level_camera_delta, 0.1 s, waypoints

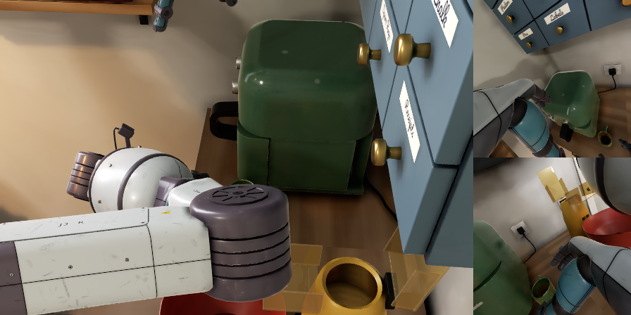R -45 787 731, 63 52 58, 68 0 -73, 84, tips 21 5 153, 30 110 154, 6 110 154. L -74 428 821, 0 100 0, -77 0 -64, 119, tips 21 13 152, 30 -130 154, 6 -130 154. Camera 879, -1 69 73, 100 1 0

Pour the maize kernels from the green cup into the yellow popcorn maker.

R505507503500500502497t500502500i500496500m500498500 L500500500
